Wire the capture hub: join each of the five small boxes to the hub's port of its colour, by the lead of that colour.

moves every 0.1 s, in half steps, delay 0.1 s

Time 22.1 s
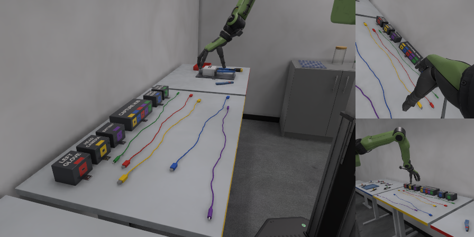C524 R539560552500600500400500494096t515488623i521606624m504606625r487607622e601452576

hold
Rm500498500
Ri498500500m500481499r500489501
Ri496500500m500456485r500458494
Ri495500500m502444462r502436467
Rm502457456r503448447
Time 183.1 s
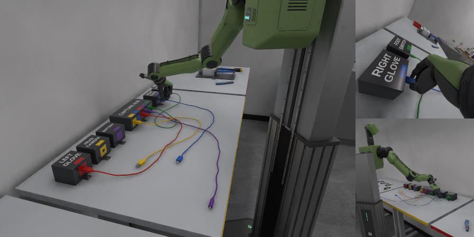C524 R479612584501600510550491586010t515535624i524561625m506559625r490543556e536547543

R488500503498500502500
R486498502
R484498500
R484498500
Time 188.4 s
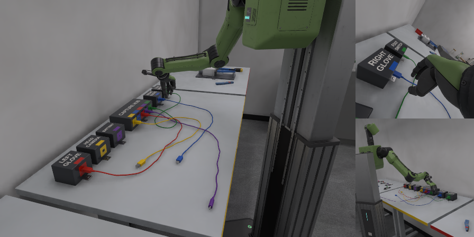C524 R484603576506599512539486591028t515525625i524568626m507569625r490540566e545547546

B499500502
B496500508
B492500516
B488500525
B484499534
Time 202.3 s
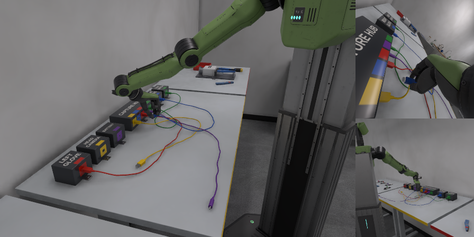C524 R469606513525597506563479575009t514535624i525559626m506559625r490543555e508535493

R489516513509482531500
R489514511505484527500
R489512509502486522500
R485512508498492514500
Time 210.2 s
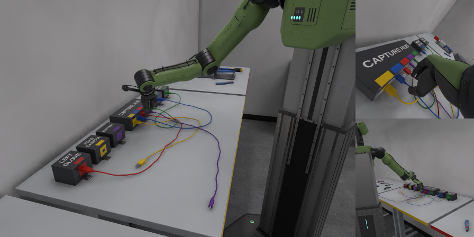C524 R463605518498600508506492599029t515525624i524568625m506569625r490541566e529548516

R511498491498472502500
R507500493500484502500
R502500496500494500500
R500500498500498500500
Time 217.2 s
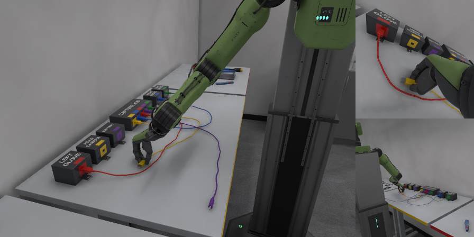C524 R466619440498600497423500564009t513532624i524557626m506556624r490541561e525551486

R497500506
R497486506502502502500
R498472504504506502500r500501497
R496470498504514500500
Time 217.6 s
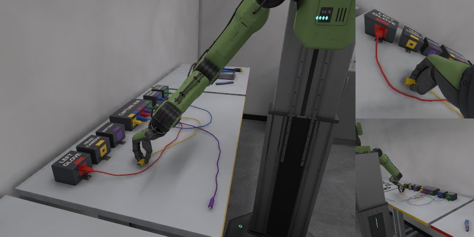C524 R465618441497600498424499564009t513533624i524557626m506557625r490542558e525551486

R497480494504524498500
R495492491504532496500
R497500492505538494500
R499502492505538494500
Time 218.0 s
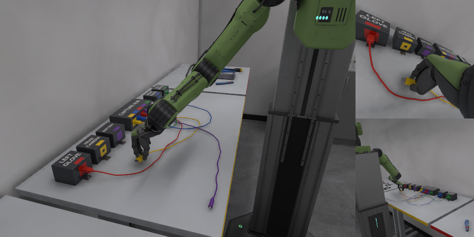C524 R464614440498600502437497577009t513533624i524557626m506557625r490542556e523551481

R501500490505538494500
R503498488505538494500
R505498489507538495500
R505496489507538495500
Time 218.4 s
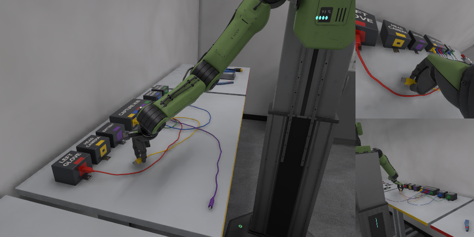C524 R465615438503600505460497592009t513533624i524557626m506557625r490542556e521550468

R507494487506538497500
R509492487508538497500
R511490487508538497500
R513488487510538497500
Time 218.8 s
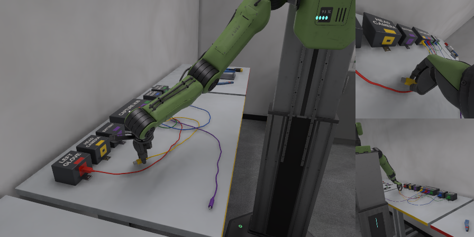C524 R467613435508599509486492599009t513533624i524557626m506557625r490542556e519547456

R516486486510536497500
R518484484510536497500
R520482484512536497500
R524478484514536498500
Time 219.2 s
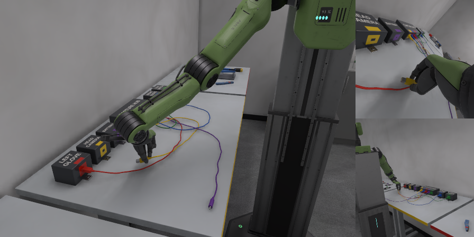C524 R470610432512598513512485598009t513533624i524557626m506557625r490542556e516541443

R526474485514536500500
R523476488512528499500
R519480492510520499500
R512490497
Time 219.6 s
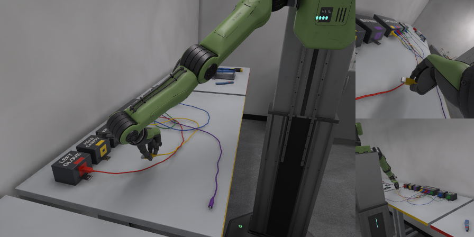C524 R475606430517597519534476591009t513533624i524557626m506557625r490542556e513532433

R504496498502504498500
hold
hold
R500500500500500500500
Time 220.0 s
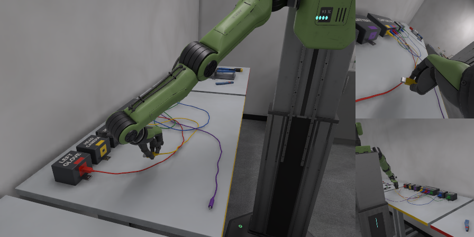C524 R476605429518596520536475590009t513533624i524557626m506557625r490542556e512529430

B501500499
B508500492
B522500478
B538499461
R494504495 B551498447
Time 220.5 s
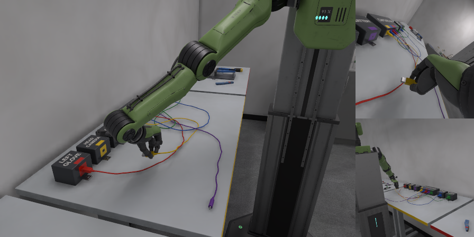C524 R474604430518597519539476589009t513533624i524557626m506557625r490542556e510529430

B558497439
B560497438
R500500502500502500500 B557497442
B549498451
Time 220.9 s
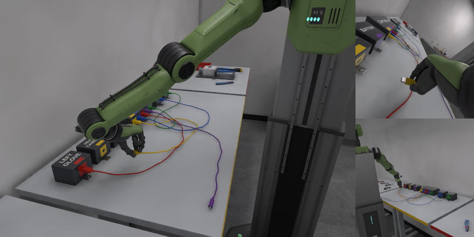C524 R459605433521596516552475581009t513533624i524557626m506557625r490542556e495529428

B536498464
B520499480
hold
R506496501
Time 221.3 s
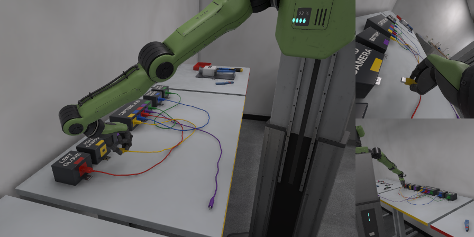C524 R448605437523596513562475574009t513533624i524557626m506557625r490542556e484529427

hold
R500498498500498500500
hold
R498502500
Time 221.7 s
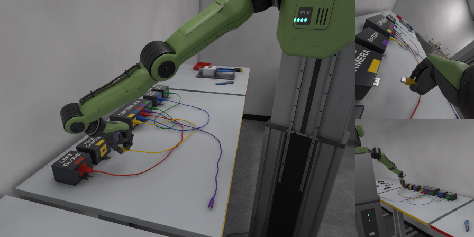C524 R449604437522597513561475575009t513533624i524557626m506557625r490542556e484529427

hold
hold
hold
hold
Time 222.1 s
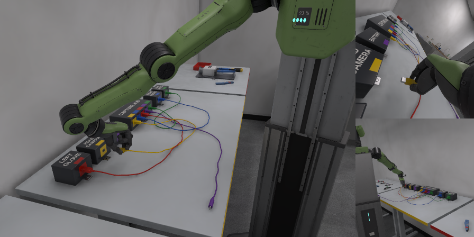C524 R449605437523596513561475575009t513533624i524557626m506557625r490542556e484529427

R494504503500498504500
R489508509501496508500
R486512517501492512500
R484514520502490516500
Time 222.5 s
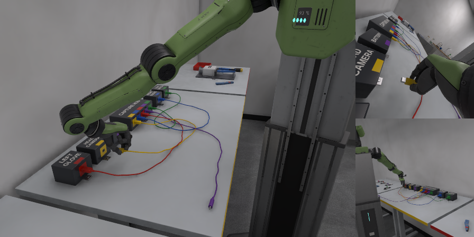C524 R448606438520597514561477576009t513533624i524557626m506557625r490542556e485531429

R481516522502488520500
R484518520502488520500
R484518520500488518500
R484518518498490516500
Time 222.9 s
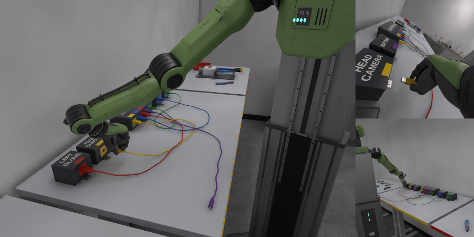C524 R444609442506598516557483580009t513533624i524557626m506557625r490542556e490539436

R485514512497494510500
R485512506496498504500
R488506503
R494502501
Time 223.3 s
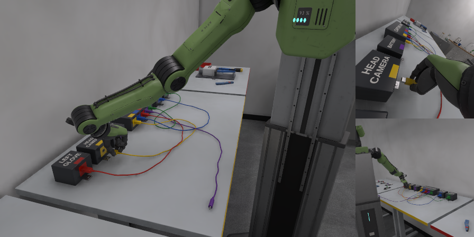C524 R440612445498599514554489583009t513533624i524557626m506557625r490542556e491541439

R498498500
hold
hold
hold
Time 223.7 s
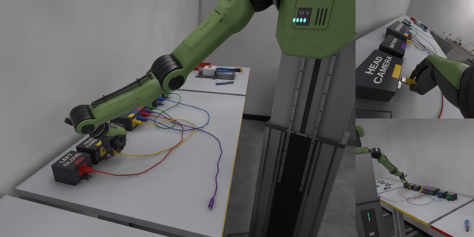C524 R440612445498599514554489583009t513533624i524557626m506557625r490542556e491540439

hold
R500500500
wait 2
R494500501498500500500
R490500503498500502500
R487500505498500502500
R491500505
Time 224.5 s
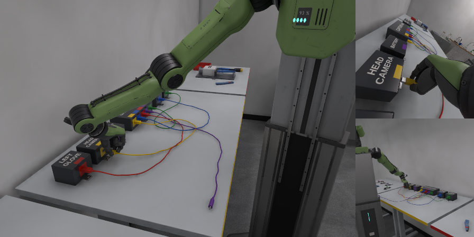C524 R438612445498599513554490583009t513533624i524557626m506557625r490542556e490539438

R492498503498500500500
R492498501
R492498501498500502500
R492500503498500502500
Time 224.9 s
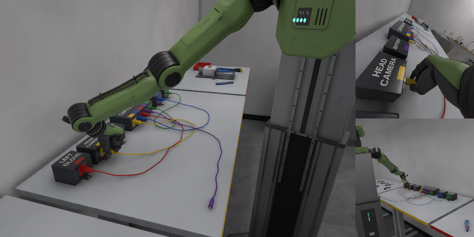C524 R437612446498599511554492584009t513533624i524557626m506557625r490542556e488537438

R490500503
R490498501498500502500
R492498501
hold
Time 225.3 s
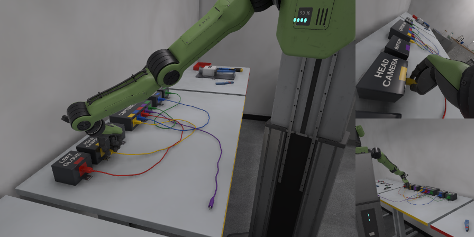C524 R436612446497599510554493584009t513533624i524558626m506557625r490542556e487536437

hold
hold
R492498501498498502500t504522493i498488495m500491496r500501500
R488498503
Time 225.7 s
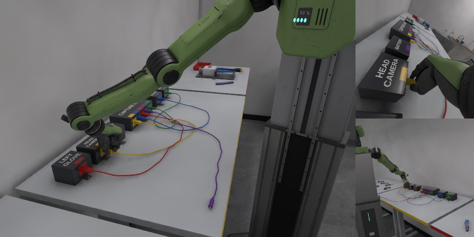C524 R435612447497599510554493584009t513533624i524558626m506557625r490542556e487536437

R484498502498498504500
R481498504498500504500
R477498504495498506500
R475498503
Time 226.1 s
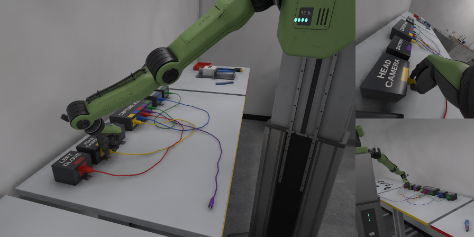C524 R434612447496600508554495584009t512535624i525558626m506558625r490543556e486535437

R477498504496498504500t505521492i497486495m500489495
R475498503495498506500
hold
hold
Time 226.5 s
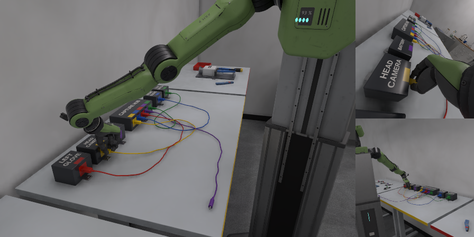C524 R433612447496600506553497585009t512535624i525559626m505559625r490543556e485533436

R473500507t505522492i496485495m500487495
R471500507497498508500t505523491i496484494
R471500507m500487494
hold
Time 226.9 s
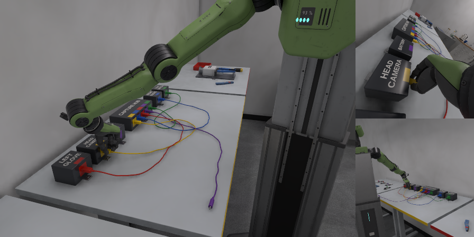C524 R433612447495600506553497585009t512535624i524559627m505559625r490543556e485532436

hold
R481500504502500504500
R492502501504500502500
R502502500504502498500
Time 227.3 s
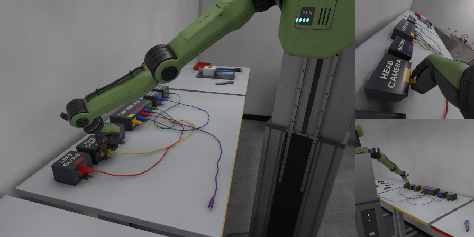C524 R433612447495600507554497584009t512535624i524559626m505559625r490543556e485533436

R508502499504502498500
R508502499t505516494i498490496m500492497r500499502
Rt503503498i499501498m501502499r500499505
Rt502493500i500508499m501509500r500497509
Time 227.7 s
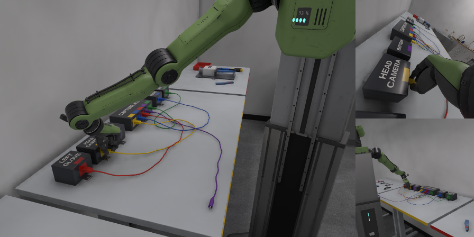C524 R434612447496599509554494584009t513534624i524558626m506558625r490543557e487535437

Rt502492500i500509499m501510500
Rt501492501i500509500m500508501r500499505
R500500500500500500500t500496501i500503501m500503501r500500502
Rt500499500
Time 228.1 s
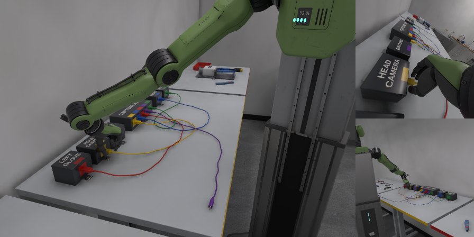C524 R434612447496599509554494584027t515526624i524568625m507568625r490540565e487535437

R502500498t500501500i500499500
R508498497502500498500
R517500494504500498500
R519500494504500498500
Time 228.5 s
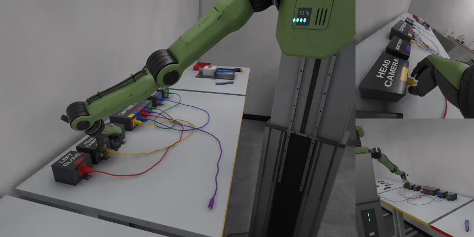C524 R435612447497599510554493584027t515526624i524567625m507568626r490540566e487536437

R515500496504500498500
hold
R502500498
hold
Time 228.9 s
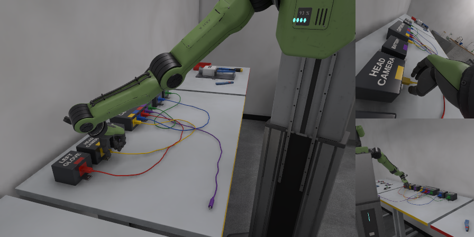C524 R438612446498599513554491583027t515526625i524568625m507568626r490540566e489539439

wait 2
R500488498
R502476498502500496500
R502462500503504492500
R502458500504508486500
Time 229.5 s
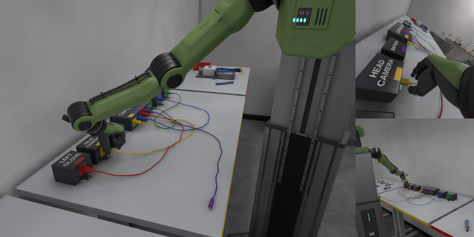C524 R438609446499599514554489583027t515526625i524568625m507568626r490540566e490539439

R500462498502510486500
R502474498499510488500
hold
R502496500
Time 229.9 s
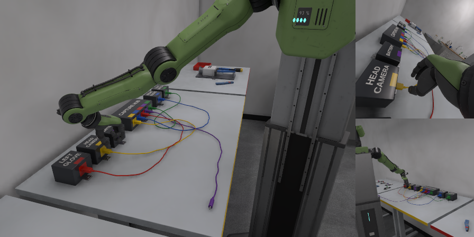C524 R439602445509599514558483579027t515526625i524568625m507568626r490540566e486534437

hold
hold
Rt500499500i500502501m500499499
Rt500491501i499511502m499491494
Rt499478502i496525502m498481478
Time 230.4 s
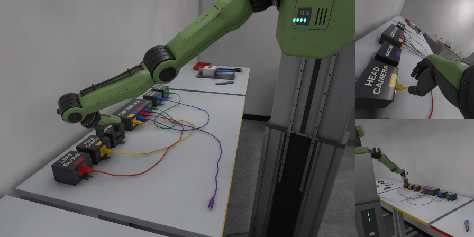C524 R439602445509599514558483579027t515526625i524568625m507568625r490540566e485533436

Rt500468500i494532499m499479463
Rt500470497i493527496m501487460
Rm501495472
Rm500498489
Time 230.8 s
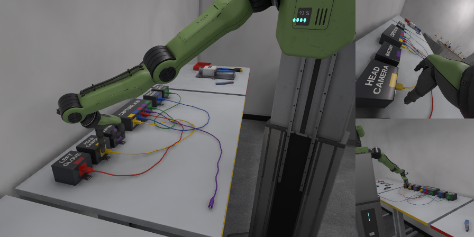C524 R439602445509599514558483579062t515496625i518600626m506545589r490540566e485533436

Rm501499494
hold
R500498500500500498500t500513502i499492502
R500494500498502498500t500516501i499488502
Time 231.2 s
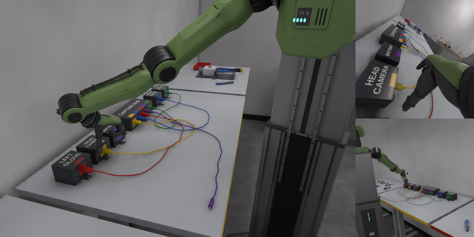C524 R439602445509599514558483579072t515488623i516606624m506544575r490540566e485533436

Rt500515499i499489501
R500496500t500509494i500488495
R502498500500500500500t500510487i500490490
Rt501510484i501487482
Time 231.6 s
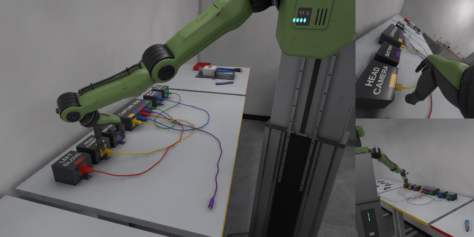C524 R439602445511599513559483579047t515505623i515591625m507544574r490540566e484532436

Rt501510487i501489486
R500500500t502513493i502489492
Ri501490499
R500500500t501504500i501495500
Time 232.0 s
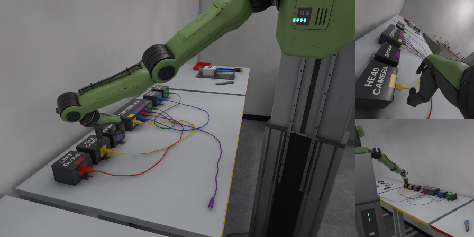C524 R439601445511598514559483579026t516518607i516575608m507544574r490540566e484532436

Ri501495500
B499500501
Rt499500500i500497500 B493500504
Rt500504500 B482500510
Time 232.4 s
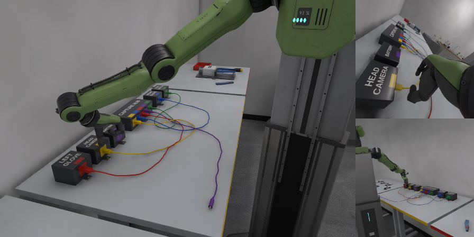C524 R439602445511599513559483579018t517523607i517568608m507544574r490540566e484532436

Rt500503500 B469500515
Rt500503499i500496499 B457500518
Rt500502500i500499500 B447500523
R504498504t501504498i501496498r500500499 B439499529
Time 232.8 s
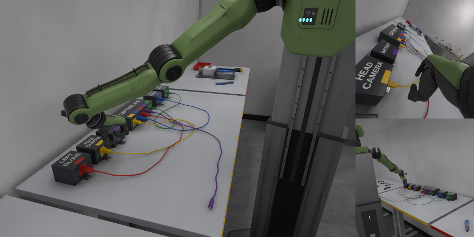C524 R445602444510598514554482582014t517526607i517566608m507544574r490540566e491532438

Rt501501500i500502500r500500501 B434499533
B433499536
Rt500499501r500500501 B435499536
B439499535
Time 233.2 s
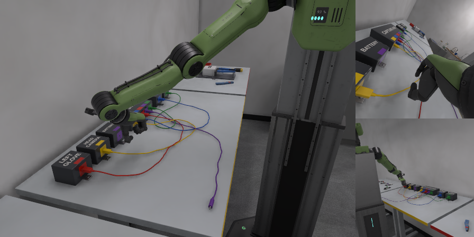C524 R460602451508598515545483587012t518528606i518566607m507544574r490540566e507532449

B445500531
B454500526
B466501521
B479501514
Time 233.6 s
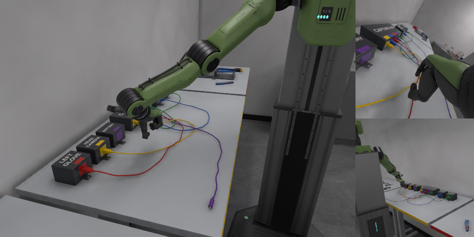C524 R473601457507599516537483591012t518528607i518567607m507544574r490540567e520532459

B492501508
B499501512
B501501523
B500501538
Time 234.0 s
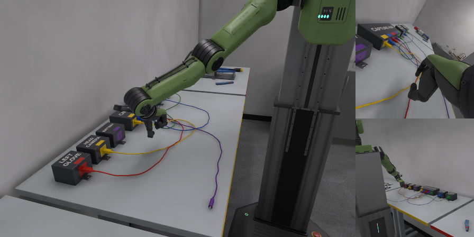C524 R476601458506599516535483592012t518528607i518567607m507544574r490540567e523532461

B500501551
R504498498 B500501561
B500501569
R502500496 B500501575
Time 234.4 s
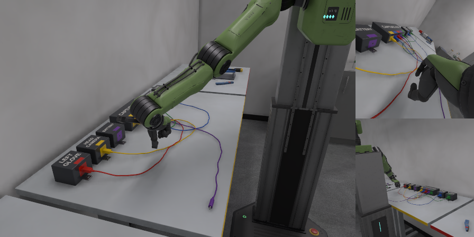C524 R482601437504599516522483596012t518528607i518567607m507544574r490540567e527532447

B500501578
B500501578
B500501576
B500501571
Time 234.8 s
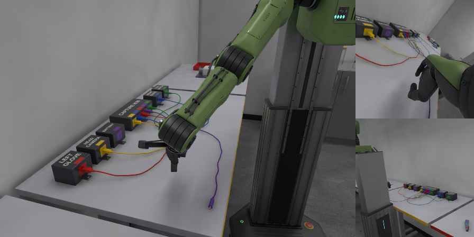C524 R497602405501599517501483599012t518528607i518567607m507544574r490540567e539532425

B500501563
B500501553
R498500502 B500501541
B500501527
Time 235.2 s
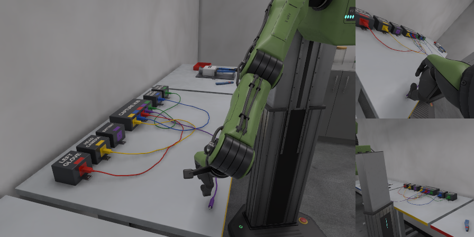C524 R515602382497598517482483597012t518528607i518567607m507544574r490540567e552532409

B499501513
R496500502
hold
hold
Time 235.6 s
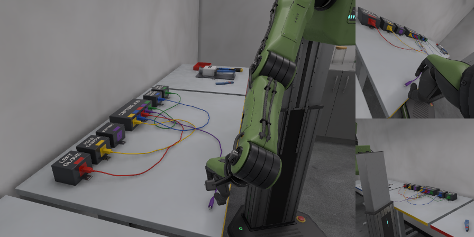C524 R520602376496598517478483596012t518528607i518567607m507544574r490540567e556532405

hold
hold
R500504502500494500500 B500500500
R498510504498486500500
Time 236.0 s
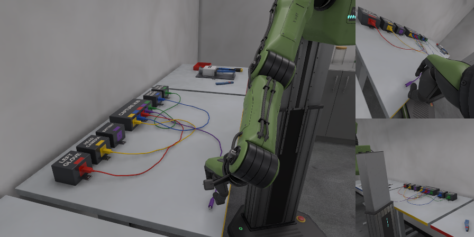C524 R519602377497599517478483596012t518528607i518567607m507544574r490540567e556532405

R495518506496478498500
R495522508496472498500
R497524510496468498500
R500524514494464497500
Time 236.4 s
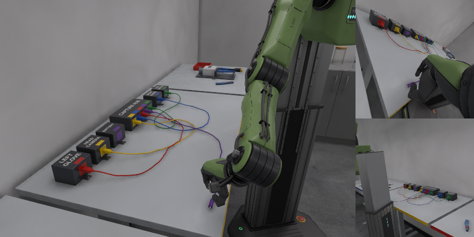C524 R518605377496599514464485592012t518528607i518567607m507544574r490540567e555538412

R502522516494462497500
R504518519494462497500
R504514519496462498500
R506514521496462498500
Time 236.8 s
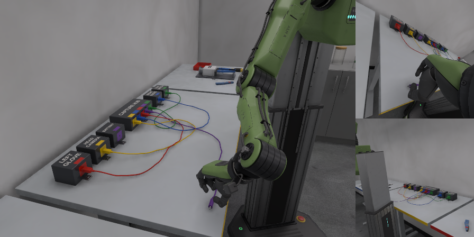C524 R519609381494599509441489580012t518528607i518567607m507544574r490540567e553547425

R508514521494462497500
R508512523494462497500
R509512525494462497500
R511512525496462498500
